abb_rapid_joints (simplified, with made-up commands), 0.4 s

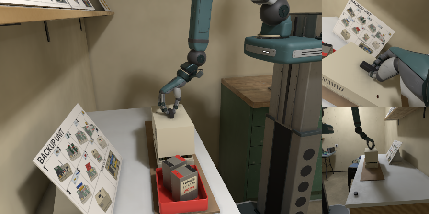R joints -5 49 125 -34 16, 539 68 211, 6 18 -98, 99 -14 3, 11, tips 15 34 124, 21 60 126, 4 60 125. Torso joints 952. Camera 785 1007 587, -20 -92 -35, -97 23 -5
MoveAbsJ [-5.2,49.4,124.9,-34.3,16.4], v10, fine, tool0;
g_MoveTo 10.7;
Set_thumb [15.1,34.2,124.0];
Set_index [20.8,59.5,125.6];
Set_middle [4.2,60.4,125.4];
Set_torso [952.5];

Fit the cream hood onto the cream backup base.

MoveAbsJ [-5.2,50.2,124.4,-34.8,16.4], v20, fine, tool0;
g_MoveTo 0.0;
Set_thumb [17.4,53.2,117.0];
Set_index [20.1,45.7,120.5];
Set_middle [4.5,54.8,122.3];
